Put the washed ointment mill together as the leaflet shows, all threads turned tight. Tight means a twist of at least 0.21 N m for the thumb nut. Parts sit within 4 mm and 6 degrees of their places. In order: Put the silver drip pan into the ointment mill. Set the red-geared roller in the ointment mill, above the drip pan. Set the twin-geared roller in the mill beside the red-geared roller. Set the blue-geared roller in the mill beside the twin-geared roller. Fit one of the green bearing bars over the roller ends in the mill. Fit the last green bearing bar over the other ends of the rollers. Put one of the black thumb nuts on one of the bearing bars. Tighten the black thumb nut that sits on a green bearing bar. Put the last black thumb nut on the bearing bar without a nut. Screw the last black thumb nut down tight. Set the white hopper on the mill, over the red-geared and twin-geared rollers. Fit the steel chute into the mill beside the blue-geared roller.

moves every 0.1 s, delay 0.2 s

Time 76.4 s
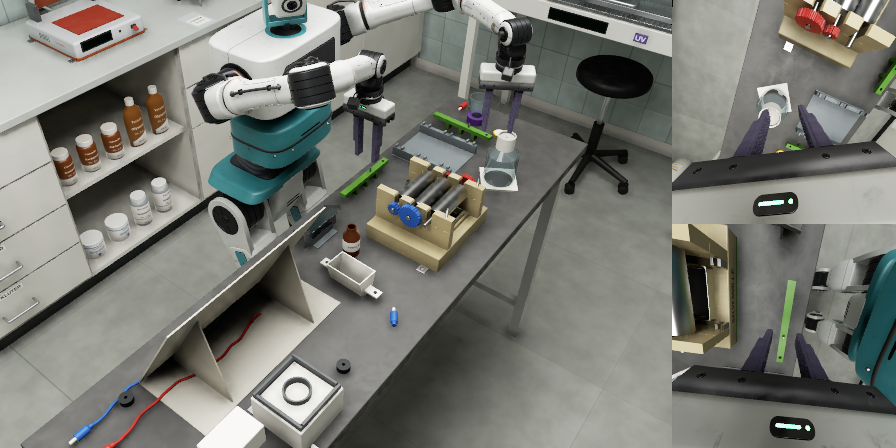C542 R522760603500600499422500562042e488669539 L605739604500600501401500513053e575676672

R499531500e507512502
R500525500
R500518500
R500512500
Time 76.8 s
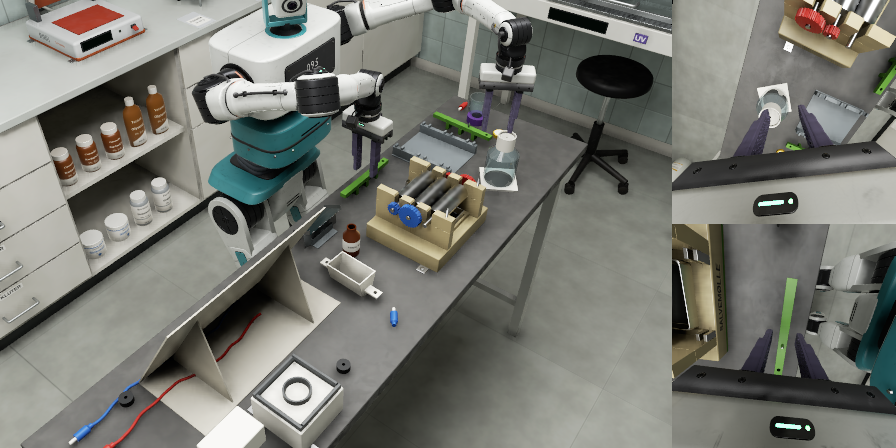C542 R521772602500600500422500563042e491674540 L605739604500600501401500513053e575676672

R500506499
R500502500
hold
R500500500500499500460
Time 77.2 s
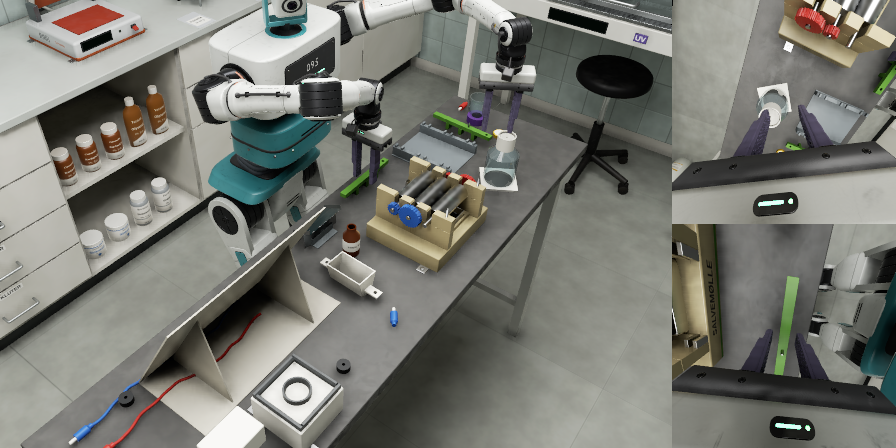C542 R521777602500600500422500563042e493677540 L605739604500600501401500513053e575676672

R500500500500499500460
R500500500500500500460
R500500500500500500469
hold
hold
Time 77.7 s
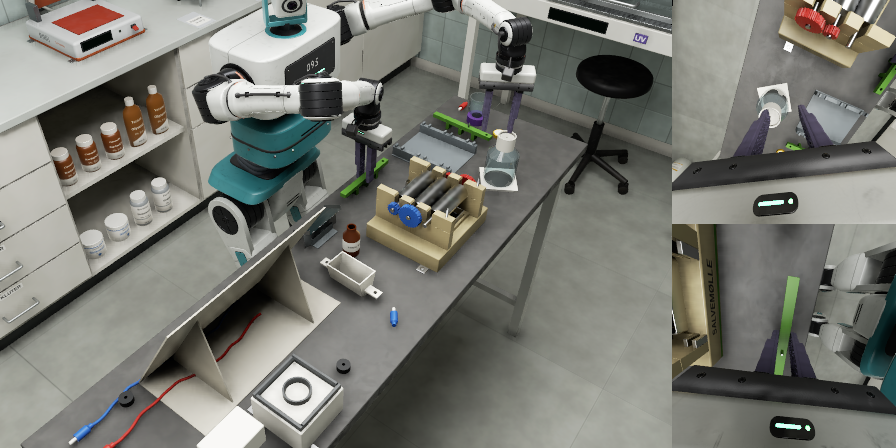C542 R521777602500600500422500562017e493677540 L605739604500600501401500513053e575676672

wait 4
R500492500
R500482500
R500468500
R500456500500501500500
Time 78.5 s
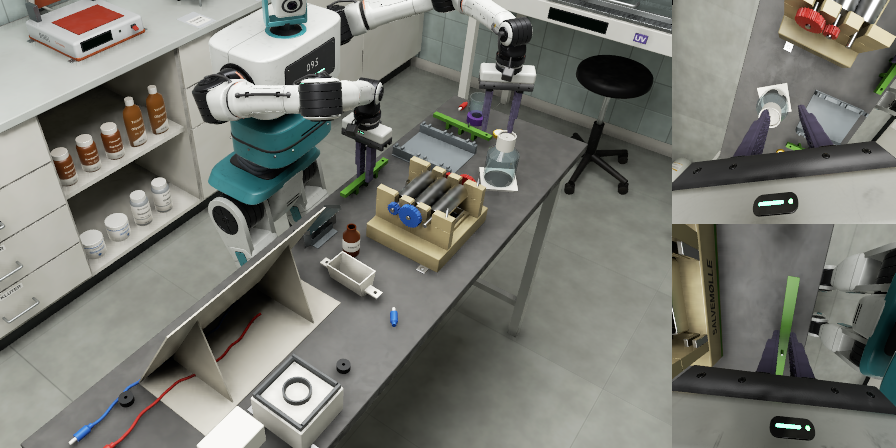C542 R521776602500600500422500562017e492677540 L605739604500600501401500513053e575676672

R502446497500502500500
R504443492500504500500
R509451480500511501500
R513463469500518501500
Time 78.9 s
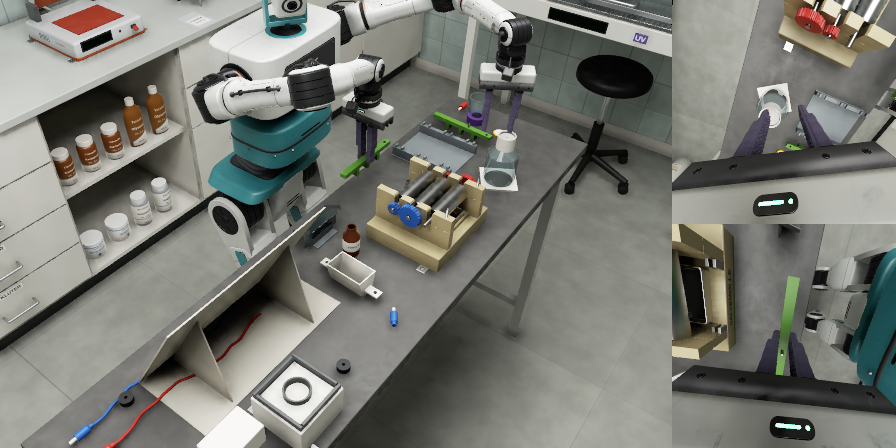C542 R521758602501600500423500563017e487669538 L605739604500600501401500513053e575676672

R517475464500524500500e481489489
R518484462499528500500
R517490463499531500500
R516494464499532500500
